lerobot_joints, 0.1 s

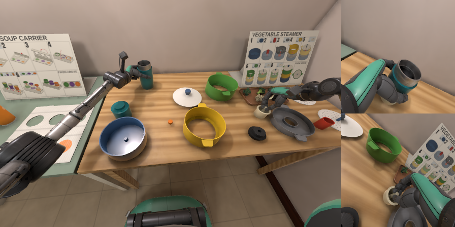R joints 2 63 21 101 64 -68 0, 497 -492 61, -1 0 -100, 100 1 -1, 3, tips 16 37 124, 24 54 125, 6 56 125, -10 41 57, -21 40 52. L joints 62 24 -47 66 34 -28 88, 775 87 89, 44 -77 -47, -87 -50 1, 73, tips 15 -2 124, 24 -90 125, 7 -91 125, -10 -40 59, -21 -40 54. Torso joints 187. Base. Head -5 39. Camera 169 -7 447, 64 -6 -77, -8 -100 2
{"right_j1.pos": 1.9, "right_j2.pos": 62.5, "right_j3.pos": 20.5, "right_j4.pos": 101.2, "right_j5.pos": 64.3, "right_j6.pos": -67.5, "right_j7.pos": 0.2, "right_grip.pos": 3, "right_thumb_x.pos": 15.7, "right_thumb_y.pos": 37.2, "right_thumb_z.pos": 124.2, "right_index_x.pos": 23.6, "right_index_y.pos": 54.3, "right_index_z.pos": 125.0, "right_middle_x.pos": 5.8, "right_middle_y.pos": 55.7, "right_middle_z.pos": 125.2, "right_ring_x.pos": -9.6, "right_ring_y.pos": 40.8, "right_ring_z.pos": 57.1, "right_little_x.pos": -21.5, "right_little_y.pos": 40.2, "right_little_z.pos": 52.3, "left_j1.pos": 62.2, "left_j2.pos": 23.8, "left_j3.pos": -47.0, "left_j4.pos": 66.4, "left_j5.pos": 34.0, "left_j6.pos": -27.9, "left_j7.pos": 87.7, "left_grip.pos": 76, "left_thumb_x.pos": 14.9, "left_thumb_y.pos": -2.2, "left_thumb_z.pos": 124.3, "left_index_x.pos": 24.0, "left_index_y.pos": -90.3, "left_index_z.pos": 125.1, "left_middle_x.pos": 6.6, "left_middle_y.pos": -90.7, "left_middle_z.pos": 125.0, "left_ring_x.pos": -9.6, "left_ring_y.pos": -39.9, "left_ring_z.pos": 59.2, "left_little_x.pos": -21.2, "left_little_y.pos": -39.7, "left_little_z.pos": 54.1, "t1.pos": 187.2, "forward.pos": 0.0, "left.pos": 0.0, "turn_left.pos": 0.0, "pan.pos": -4.6, "tilt.pos": 39.0}

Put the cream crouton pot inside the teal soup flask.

{"right_j1.pos": 1.7, "right_j2.pos": 62.4, "right_j3.pos": 20.8, "right_j4.pos": 101.3, "right_j5.pos": 64.2, "right_j6.pos": -67.5, "right_j7.pos": 0.2, "right_grip.pos": 0, "right_thumb_x.pos": 16.4, "right_thumb_y.pos": 47.4, "right_thumb_z.pos": 120.5, "right_index_x.pos": 23.1, "right_index_y.pos": 50.4, "right_index_z.pos": 124.0, "right_middle_x.pos": 6.3, "right_middle_y.pos": 50.1, "right_middle_z.pos": 123.0, "right_ring_x.pos": -10.6, "right_ring_y.pos": 41.8, "right_ring_z.pos": 56.1, "right_little_x.pos": -21.2, "right_little_y.pos": 40.4, "right_little_z.pos": 52.2, "left_j1.pos": 62.7, "left_j2.pos": 27.7, "left_j3.pos": -49.3, "left_j4.pos": 72.2, "left_j5.pos": 38.5, "left_j6.pos": -28.9, "left_j7.pos": 86.2, "left_grip.pos": 60, "left_thumb_x.pos": 16.9, "left_thumb_y.pos": -39.2, "left_thumb_z.pos": 120.3, "left_index_x.pos": 23.0, "left_index_y.pos": -71.3, "left_index_z.pos": 125.1, "left_middle_x.pos": 5.6, "left_middle_y.pos": -72.7, "left_middle_z.pos": 123.0, "left_ring_x.pos": -9.6, "left_ring_y.pos": -40.9, "left_ring_z.pos": 57.2, "left_little_x.pos": -21.2, "left_little_y.pos": -40.7, "left_little_z.pos": 52.1, "t1.pos": 187.7, "forward.pos": 0.0, "left.pos": 0.0, "turn_left.pos": 0.0, "pan.pos": -4.6, "tilt.pos": 39.0}
